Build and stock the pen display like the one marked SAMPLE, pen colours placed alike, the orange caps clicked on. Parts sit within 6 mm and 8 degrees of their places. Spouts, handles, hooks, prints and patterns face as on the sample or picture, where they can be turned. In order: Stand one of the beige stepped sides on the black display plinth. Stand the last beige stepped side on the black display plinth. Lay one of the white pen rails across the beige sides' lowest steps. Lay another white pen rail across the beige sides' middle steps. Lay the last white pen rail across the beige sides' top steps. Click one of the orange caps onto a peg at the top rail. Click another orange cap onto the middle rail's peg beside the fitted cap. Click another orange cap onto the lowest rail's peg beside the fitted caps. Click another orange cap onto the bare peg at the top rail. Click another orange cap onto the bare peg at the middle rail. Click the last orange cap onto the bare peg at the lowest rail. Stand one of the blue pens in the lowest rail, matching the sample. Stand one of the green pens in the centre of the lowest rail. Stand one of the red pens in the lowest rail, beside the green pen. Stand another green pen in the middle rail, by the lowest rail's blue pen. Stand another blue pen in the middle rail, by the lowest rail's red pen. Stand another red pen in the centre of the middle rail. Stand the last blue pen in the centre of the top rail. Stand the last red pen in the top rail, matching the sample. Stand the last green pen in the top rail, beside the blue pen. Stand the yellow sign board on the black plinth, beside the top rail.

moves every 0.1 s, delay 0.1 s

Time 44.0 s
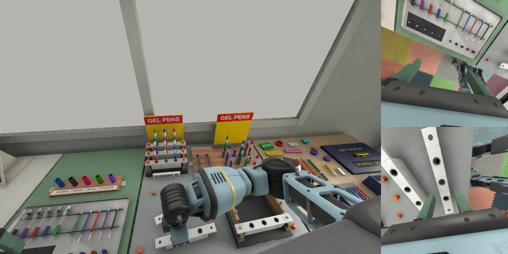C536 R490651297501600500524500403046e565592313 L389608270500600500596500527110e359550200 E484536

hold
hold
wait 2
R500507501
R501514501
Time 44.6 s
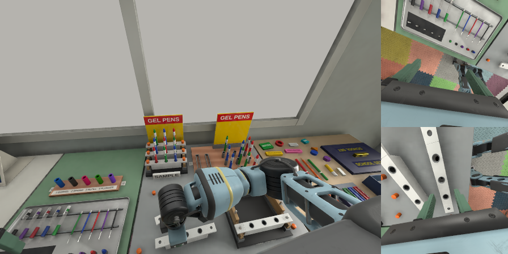C536 R490651297501600500524500403046e565593313 L389608270500600500596500527110e359550200 E484536

R501519500
R500520500
R500516500
R500510500
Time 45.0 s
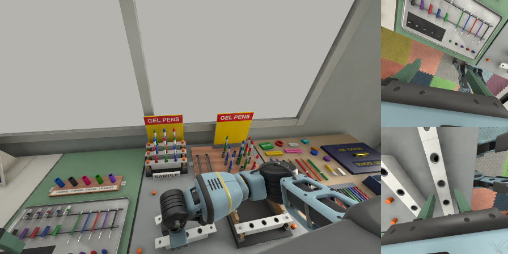C536 R490659297501600500524500403046e565596311 L389608270500600500596500527110e359550200 E484536

hold
hold
R500500500500500500473
hold
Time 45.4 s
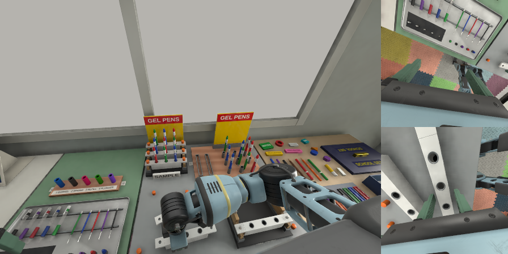C536 R490661297501600500524500403046e565596311 L389608270500600500596500527110e359550200 E484536

hold
hold
hold
hold
R500493501
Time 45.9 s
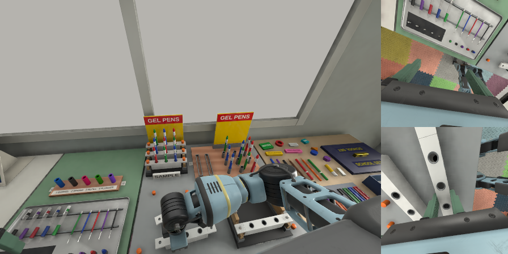C536 R490661297501600500524500403027e565596311 L389608270500600500596500527110e359550200 E484536

R500484501
R500471500
R503460500500501499500
R512455503
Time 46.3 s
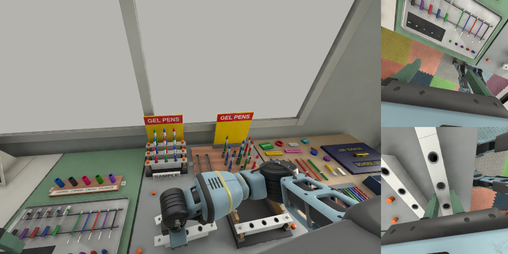C536 R490654297500600500524500403027e565594313 L389608270500600500596500527110e359550199 E484536

R522458506
R534468509500501500500
R544478512
R549486514
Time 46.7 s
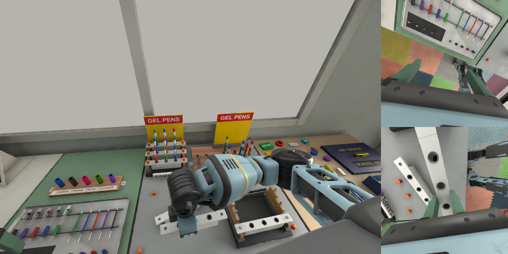C536 R502635300500600500522500402027e580583316 L389608270500600500596500527110e359550200 E484536

R550489514500501499500
R549490514
R549491514
R550491514500501499500
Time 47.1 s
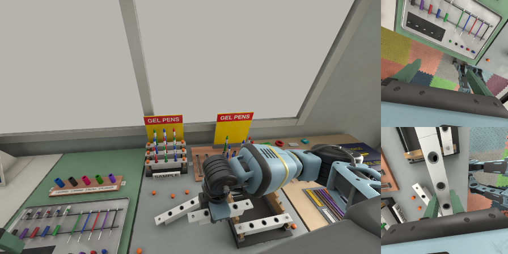C536 R524630306501600500521500402027e603576310 L389608270500600500596500527110e359550199 E484536

R550491513
R549492513500501500500
R548496513
R542507512500501499500
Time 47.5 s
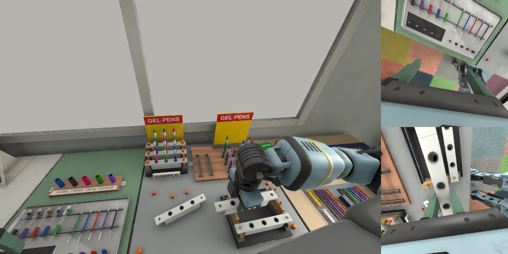C536 R546626313501600500520500402027e623567296 L389608270500600500596500527110e359550199 E484536

R533519510
R520529506500501500500
R509533503
R503526501
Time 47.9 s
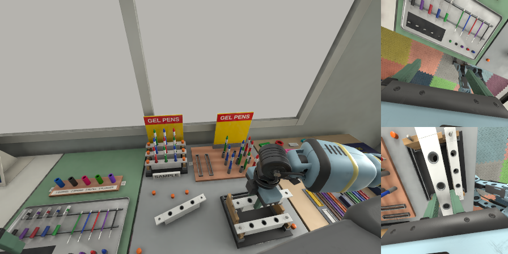C536 R559636316501600500518500402027e629567290 L389608270500600500596500527110e359550200 E484536

R501515501
R500506500
hold
hold
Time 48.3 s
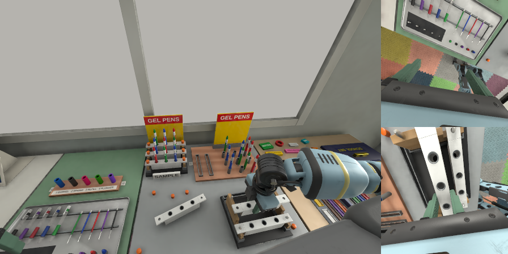C536 R559642316501600500518500402027e629568289 L389608270500600500596500527110e359550199 E484536

R500500500
hold
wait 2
R500505500e498499503
R500510499
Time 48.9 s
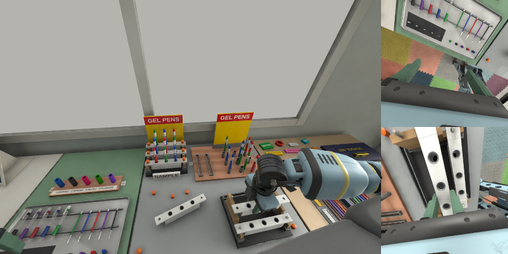C536 R559643316501600500518500402027e628569290 L389608270500600500596500527110e359550200 E484536

R500513500
R500513500
R500511500
R500508500
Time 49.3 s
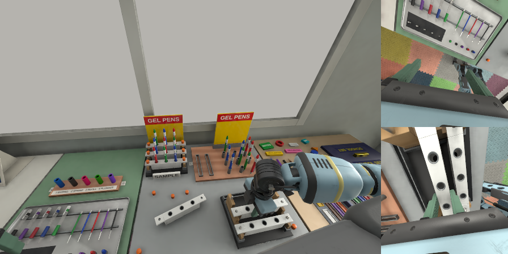C536 R559648316501600500518500402027e628570290 L389607270500600500596500527110e359550199 E484536

R500504500
hold
hold
R500500500500501500510
R500500500500500500509
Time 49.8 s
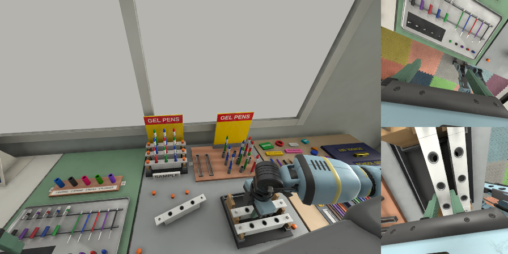C536 R559650316501600500518500402027e627571290 L389607270500600500596500527110e359550199 E484536

hold
hold
hold
hold
R500493500
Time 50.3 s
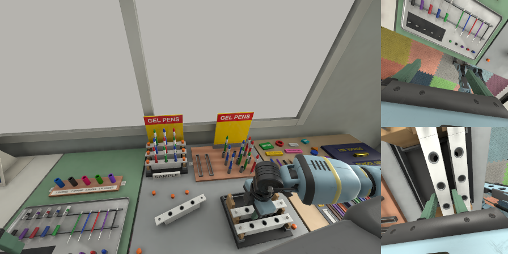C536 R559650316501600500518500402036e627571290 L389607270500600500596500527110e359550199 E484536

R499484500500500500510
R498472500
R495464500500498500500
R485466501500496500500
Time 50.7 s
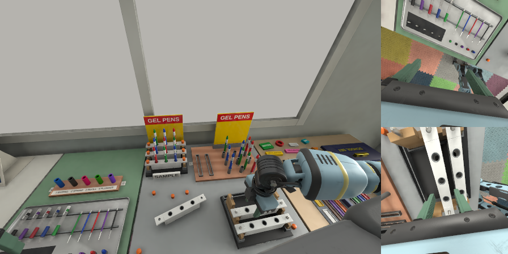C536 R559641316501600501519500402046e628568290 L389607270500600500596500527110e359550199 E484536

R473475501500496499500
R461490502500496499500
R452503502499495500500e461516533
R449511502499495500500
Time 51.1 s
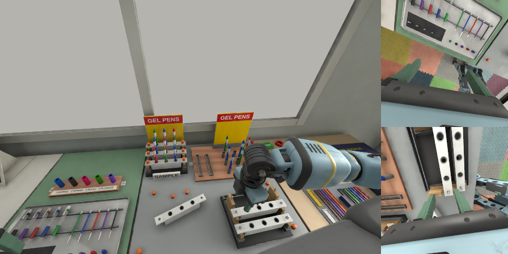C536 R542633317502600500526499403046e616571302 L389608270500600500596500527110e359550200 E484536

R448512502500495500500
R449514501500495500500
R449513502501494501500
R449513501501494501500
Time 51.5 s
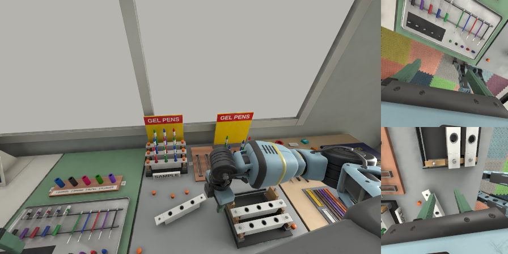C536 R522638317502600500533499406046e600578311 L389608270500600500596500527110e359550200 E484536

R449513501500495500500
R449513502500495500500
R450513502500495501500
R456515502500495501500
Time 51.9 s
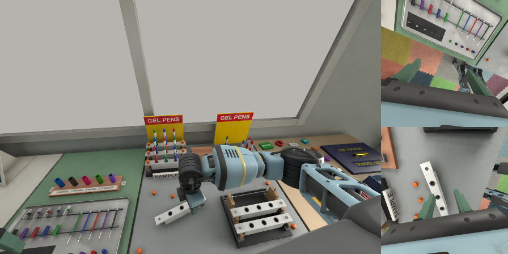C536 R496645318502600500541499409046e572585316 L389608270500600500596500527110e359550200 E484536

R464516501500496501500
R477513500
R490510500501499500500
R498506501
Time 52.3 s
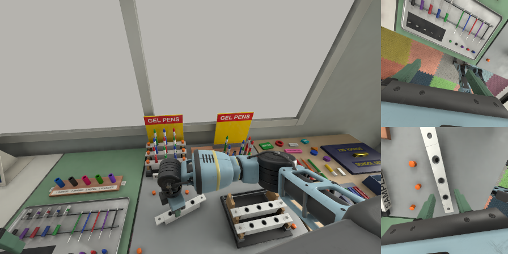C536 R485651318502600500545499411046e561588316 L389608270500600500596500527110e359550200 E484536

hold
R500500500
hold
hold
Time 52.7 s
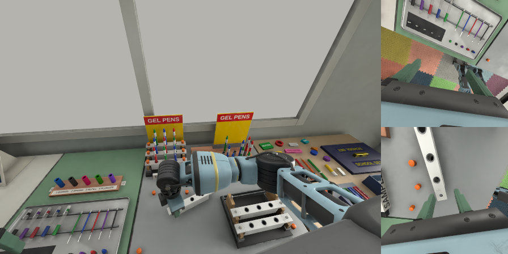C536 R485652318502600500545500411046e561588315 L389608270500600500596500527110e359550200 E484536

hold
hold
R501495501
R504491503
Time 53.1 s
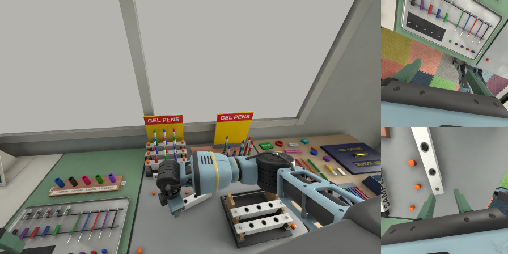C536 R485651318502600500545499411046e561588315 L389608270500600500596500527110e359550200 E484536

R511493509
R519499515
R521504518500500501500
R520506517
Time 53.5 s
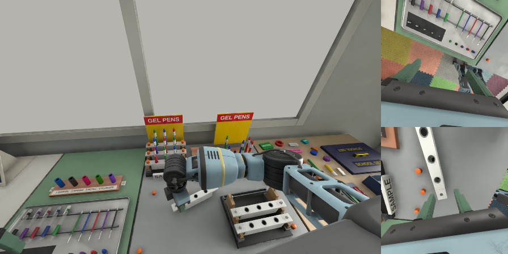C536 R492650324501600500545500411046e568586316 L389608270500600500596500527110e359550200 E484536

R515506511
R508503507
R503501503
hold
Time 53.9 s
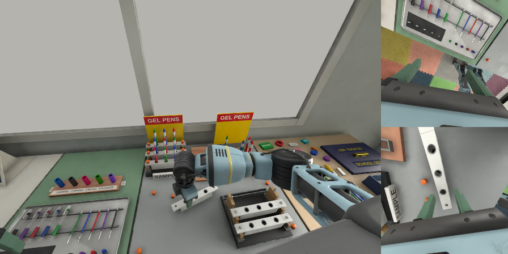C536 R497651328501600500545500411046e572586316 L389608270500600500596500527110e359550200 E484536

hold
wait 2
R505504504
R510509508
R509516507
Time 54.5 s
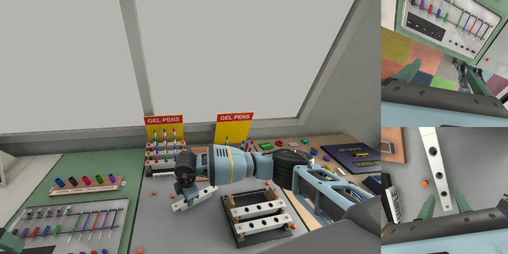C536 R499653330501600500545500411046e574586316 L389608270500600500596500527110e359550200 E484536

R505520504
R502518502
R500512500
hold
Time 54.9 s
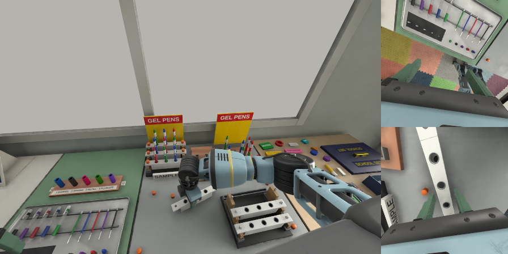C536 R500661331501600500545500411046e573589314 L389608270500600500596500527110e359550200 E484536

R500501500
R500500500500500500473
hold
hold
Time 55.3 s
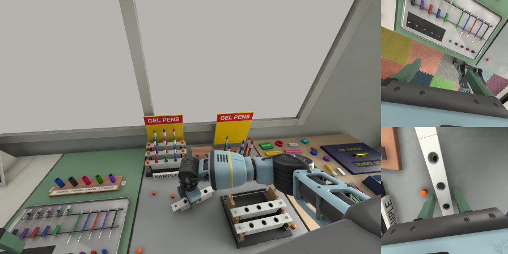C536 R500661331501600500545500411031e573589314 L389608270500600500596500527110e359550200 E484536

hold
hold
hold
R500493500
R500485500
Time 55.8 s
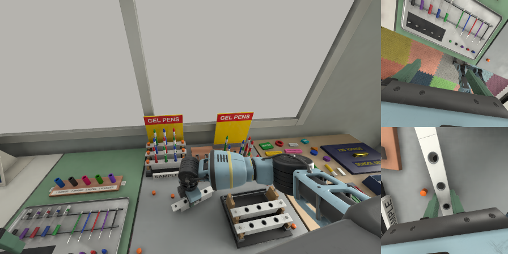C536 R500660330501600500545500411027e574589314 L389608270500600500596500527110e359550200 E484536

R503473500500502500490
R508464499499504500500
R518460500500504500500
R529462499500505499500
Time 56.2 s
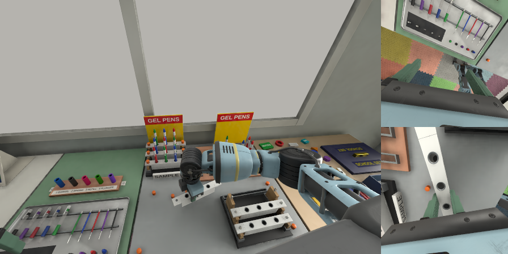C536 R504645330500600500541500409027e580583316 L389608270500600500596500527110e359550200 E484536

R538469498499505499500
R544475497499505500500
R546479497500505500500
R547480497500505499500
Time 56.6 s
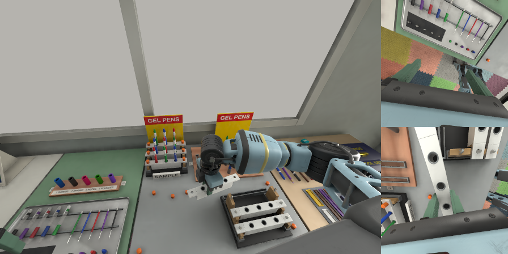C536 R523633329500600500534500406027e598576313 L389608270500600500596500527110e359550200 E484536

R547480497500505499500
R547481497500505500500
R546484497500505500500e539480476
R544488497499505499500
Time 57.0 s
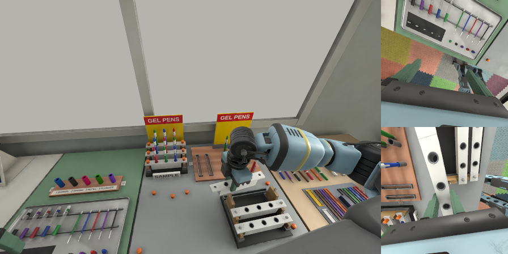C536 R543625328500600500526500404027e616568303 L389608270500600500596500527110e359550200 E484536

R537500498499504499500
R528514499500504500500
R517526499500504500500
R508531499500504500500
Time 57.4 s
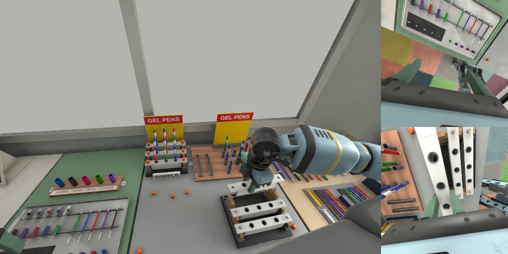C536 R556630327500600500520500402027e625566295 L389608270500600500596500527110e359550200 E484536

R502524500
R500514500
R500506500
hold
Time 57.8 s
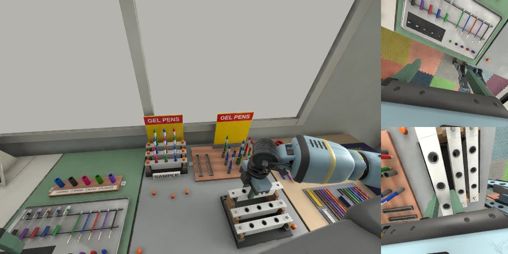C536 R557638327500600500518500402027e625568294 L389608270500600500596500527110e359550199 E484536

hold
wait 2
R500505500500501499500
R500510500
R500513500
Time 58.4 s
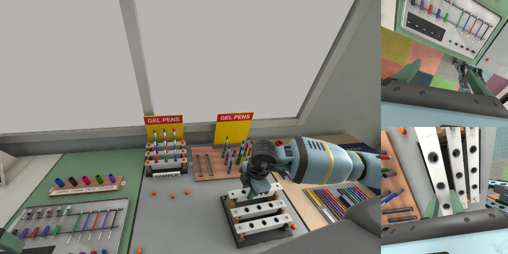C536 R557640327501600500517499402027e624569294 L389608270500600500596500527110e359550200 E484536

R501512500501500500500
R501511500
R500508500
hold
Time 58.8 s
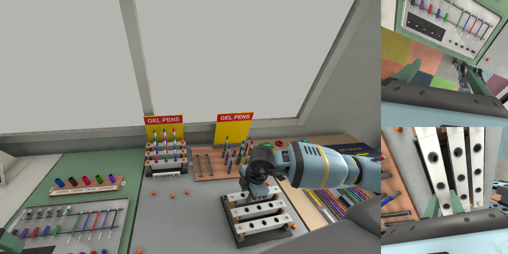C536 R557645327501600500517500402027e624571294 L389608270500600500596500527110e359550200 E484536

hold
R500500500
hold
R500500500500500500510
R500500500500500500509
hold
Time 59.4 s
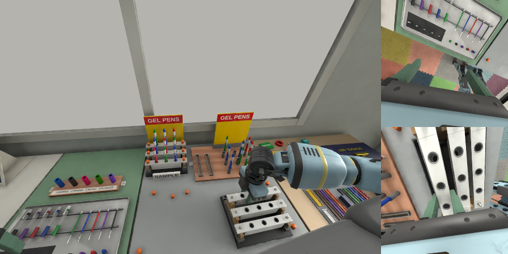C536 R557645327501600500517500402037e624571294 L389608270500600500596500527110e359550200 E484536

hold
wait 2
R500492500
R500484500500499500496
R499476500500495500500
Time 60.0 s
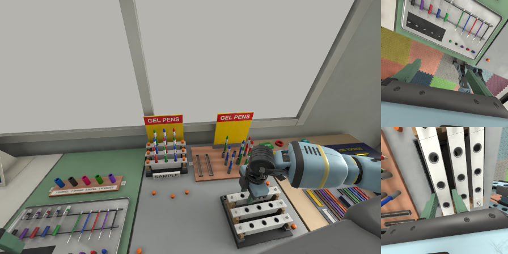C536 R557643327501600500518500402036e624571294 L389608270500600500596500527110e359550199 E484536

R498471501500491500500
R492471502500487499500
R484477504500483499500e490494513
R477489506499481500500
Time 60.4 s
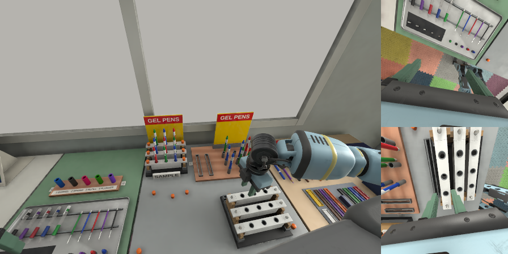C536 R553630328501600501537500407032e623567297 L389608270500600500596500527110e359550200 E484536

R473501508499481500500
R472510508500481500500
R473513508500481500500
R474514507500482500500
